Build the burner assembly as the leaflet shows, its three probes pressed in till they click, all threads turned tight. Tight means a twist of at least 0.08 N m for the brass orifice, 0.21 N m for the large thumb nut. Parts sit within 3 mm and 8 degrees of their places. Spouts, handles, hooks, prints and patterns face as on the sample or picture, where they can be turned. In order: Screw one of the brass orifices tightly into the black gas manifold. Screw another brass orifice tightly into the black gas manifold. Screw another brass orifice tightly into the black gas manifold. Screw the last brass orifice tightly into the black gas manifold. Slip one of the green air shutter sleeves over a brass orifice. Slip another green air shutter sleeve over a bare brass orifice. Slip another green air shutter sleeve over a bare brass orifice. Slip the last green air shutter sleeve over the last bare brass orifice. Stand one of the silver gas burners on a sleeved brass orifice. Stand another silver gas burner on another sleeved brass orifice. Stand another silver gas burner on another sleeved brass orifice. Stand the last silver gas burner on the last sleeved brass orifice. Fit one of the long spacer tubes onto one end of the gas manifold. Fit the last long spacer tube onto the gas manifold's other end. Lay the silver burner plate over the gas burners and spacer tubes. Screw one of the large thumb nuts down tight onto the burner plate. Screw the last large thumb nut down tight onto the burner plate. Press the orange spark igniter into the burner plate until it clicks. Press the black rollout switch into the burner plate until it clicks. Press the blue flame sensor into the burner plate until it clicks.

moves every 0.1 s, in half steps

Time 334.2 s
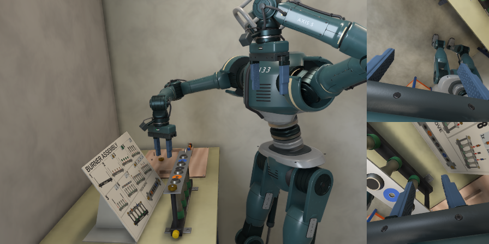C513 R471610573499600499415500552046e486553644 L556536474500600500460500592110e614515443

R485524607502438500500
R485528605502440500500
R485530605500440498500
R485532605500438498500
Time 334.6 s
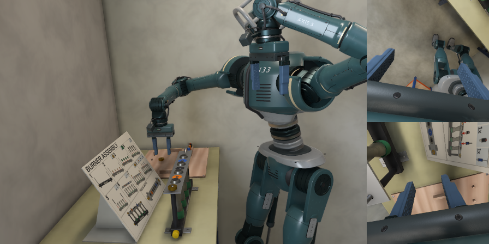C513 R468616595500600499401500511046e494552663 L556536474500600500460500592110e614515443

R485532605502438500500
R485532605502440500500
R488532604500440500500
R488532604500438500500
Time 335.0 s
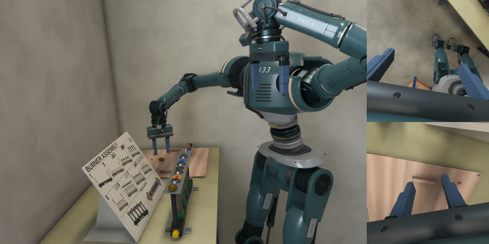C513 R466623618499600499406499467046e505550677 L556536474500600500460500592110e614515443

R485532605502438500500
R485532605502438500500
R486532603500440500500
R488532604500440500500
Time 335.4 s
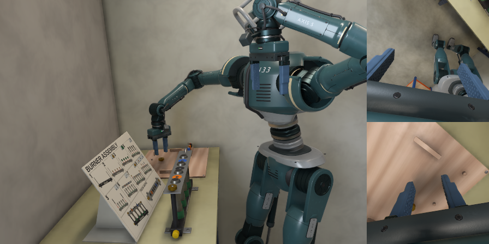C513 R463629637499600499426498433046e515547685 L556536474500600500460500592110e614515443

R487532606500438500500
R487532606502438500500
R486532601502440500500
R487530596500442500500
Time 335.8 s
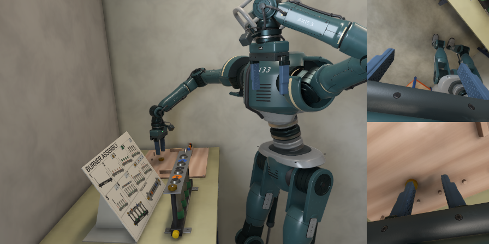C513 R460636662499600499467499406046e520545689 L556536474500600500460500592110e614515443

R489530588500448500500
R494530556500466500500
R497526524500484500500
R499516506502494500500
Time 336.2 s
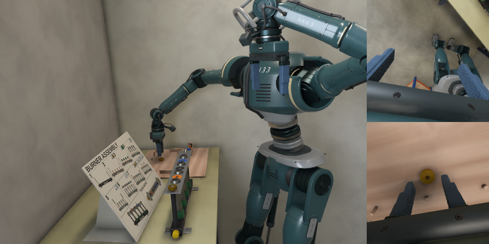C513 R458642673499600499487499401046e520546689 L556536474500600500460500592110e614515443

hold
hold
hold
R500516498
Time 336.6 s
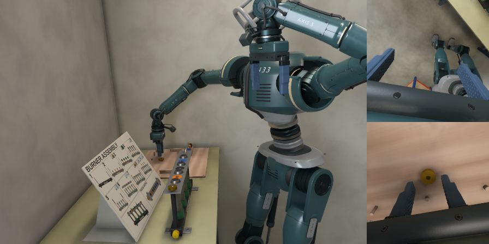C513 R459642673499600500488499401046e520547688 L556536474500600500460500592110e614515443

R501530496
R500536498
R500530500
R500520500
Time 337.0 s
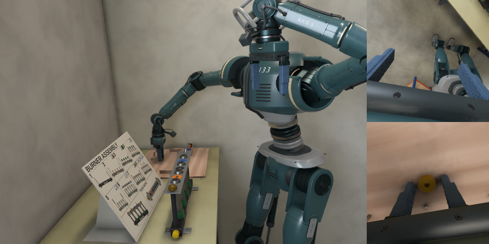C513 R459649672499600499488499401046e517550687 L556536474500600500460500592110e614515443

R500510502
hold
hold
R500500498500500500460
